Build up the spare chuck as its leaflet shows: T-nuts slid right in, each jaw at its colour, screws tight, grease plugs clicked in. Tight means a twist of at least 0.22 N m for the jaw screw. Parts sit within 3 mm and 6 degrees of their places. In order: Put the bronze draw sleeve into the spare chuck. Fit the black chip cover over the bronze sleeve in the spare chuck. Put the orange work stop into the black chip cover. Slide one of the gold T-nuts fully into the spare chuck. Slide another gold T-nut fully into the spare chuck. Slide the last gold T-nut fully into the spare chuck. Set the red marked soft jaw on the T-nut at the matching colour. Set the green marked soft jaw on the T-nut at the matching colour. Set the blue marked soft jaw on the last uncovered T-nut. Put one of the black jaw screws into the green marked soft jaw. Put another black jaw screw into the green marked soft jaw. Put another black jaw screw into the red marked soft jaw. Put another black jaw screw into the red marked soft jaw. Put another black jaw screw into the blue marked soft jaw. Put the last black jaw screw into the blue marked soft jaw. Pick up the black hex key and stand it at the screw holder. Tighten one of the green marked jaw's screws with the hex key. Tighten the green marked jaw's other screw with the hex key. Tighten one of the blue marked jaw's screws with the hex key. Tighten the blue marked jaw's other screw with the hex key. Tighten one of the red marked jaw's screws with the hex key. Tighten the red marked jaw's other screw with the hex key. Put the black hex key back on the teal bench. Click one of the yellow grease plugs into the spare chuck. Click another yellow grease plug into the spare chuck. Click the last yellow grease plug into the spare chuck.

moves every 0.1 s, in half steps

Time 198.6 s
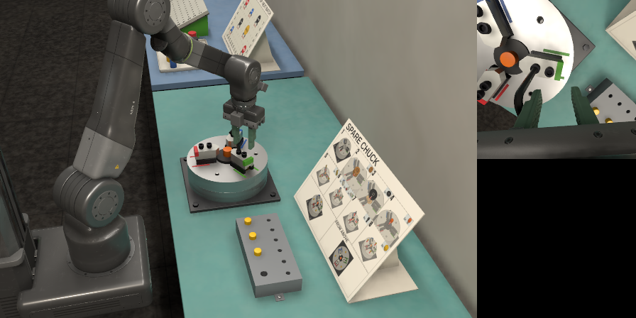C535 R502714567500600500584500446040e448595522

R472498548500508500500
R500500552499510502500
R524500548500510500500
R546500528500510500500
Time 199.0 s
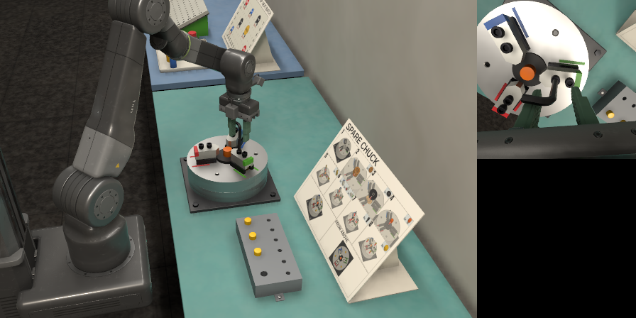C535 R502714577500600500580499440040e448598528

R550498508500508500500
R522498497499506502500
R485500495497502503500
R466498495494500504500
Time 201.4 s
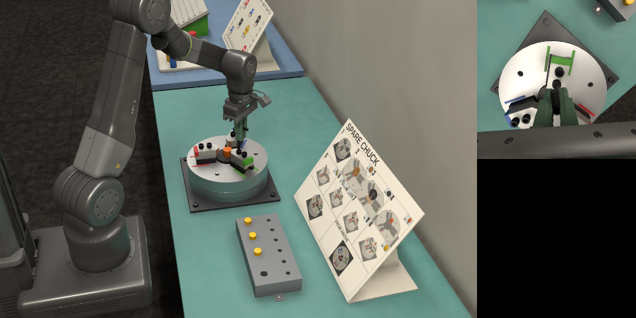C535 R502714575500600500436500423008e448597527

R494498494500612500500
R493498496500588500500
R497498497502544501500
hold
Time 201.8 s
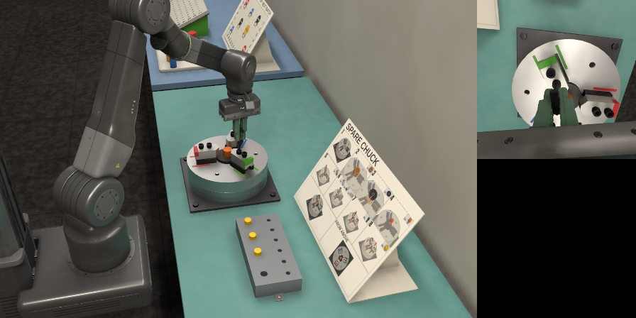C535 R501714575500600499408499461008e448597527

hold
R499498497501492498500
R499496497501480498500
R499496497500484500500
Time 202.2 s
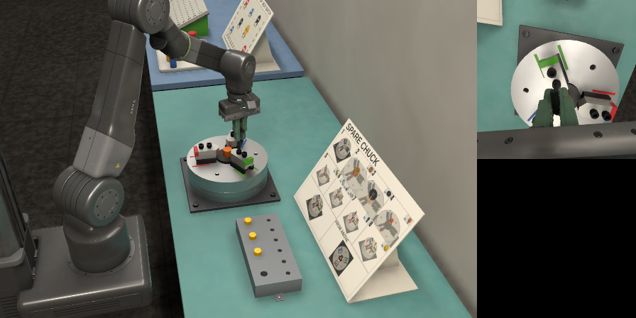C535 R501714575501600499411500454008e447597526

R499494497
R499486497
R499476497
R499472497
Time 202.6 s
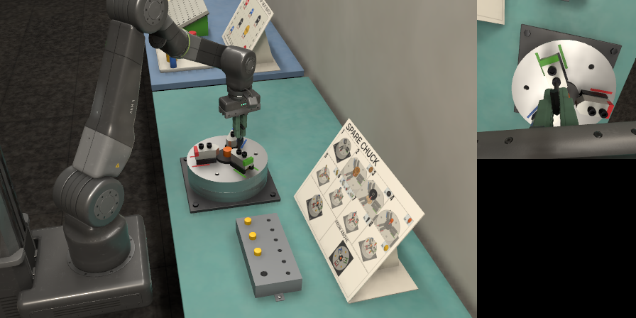C535 R501711575500600499412500453008e447596525

R499474497500498500500
R499482497500488500500
R499490497502472501500
R501496498502448501500
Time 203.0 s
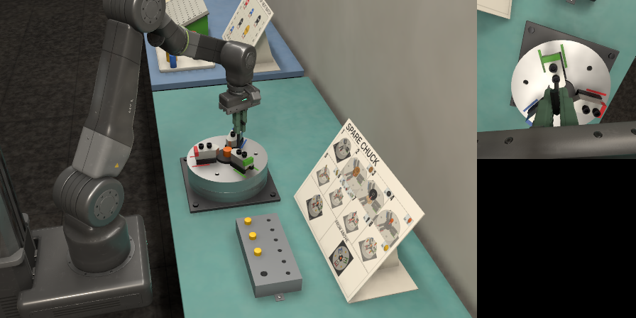C535 R501708575500600500420500440008e446595524

R501496496500426500500
R499496496500410500500
R499494496500400500500
R499494496500398500500
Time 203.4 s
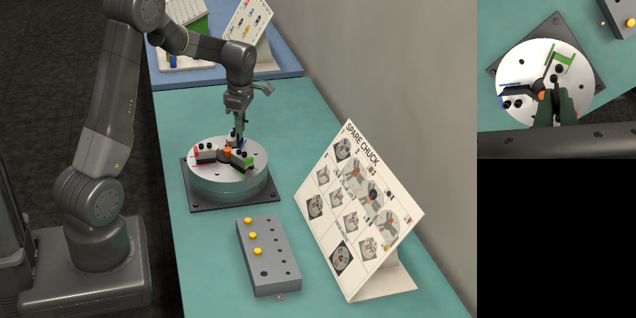C535 R501707575500600500477500403008e446595523

R501496496500398500500
R502496494500396500500
R502496494500396500500
R499494496500396500500
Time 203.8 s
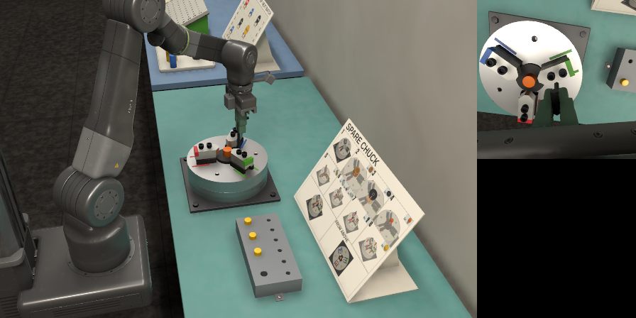C535 R502707574500600500551500414008e446595523

R499494496500398500500
R499494496500398500500
R499496496500396500500
R499496496500396500500
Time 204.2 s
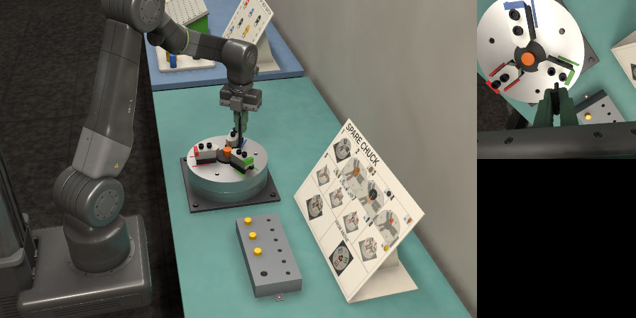C535 R502706574500600500597500475008e445594522

R501494496500396500500
R501494496500396500500
R499496496500398500500
R499496496502404501500
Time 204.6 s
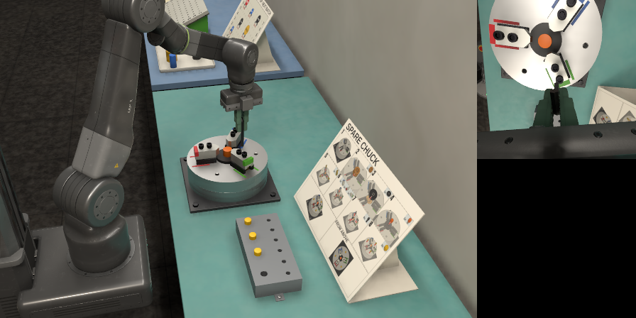C535 R502705573500600500587500549008e445594522

R499496496502414501500
R499496496500438500500
R499496497501462498500
R501496498501482498500
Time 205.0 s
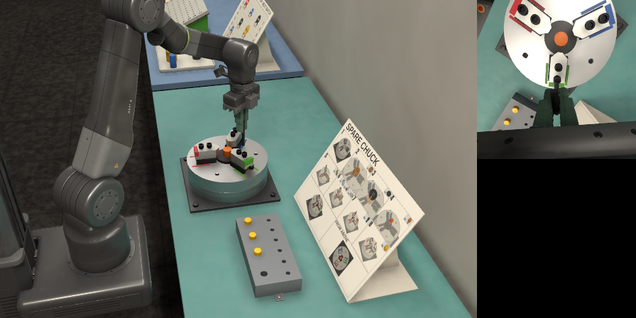C535 R502705573500600500560500580008e445594521

R499498497500494500500
hold
R499498497
R499498497500502500500
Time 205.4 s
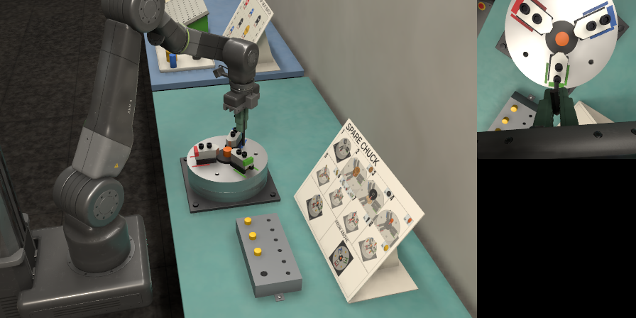C535 R502705573500600500560500580008e445594522

R501502498500510500500
R501508498500522500500
R503516499501540498500
R503522497501554498500
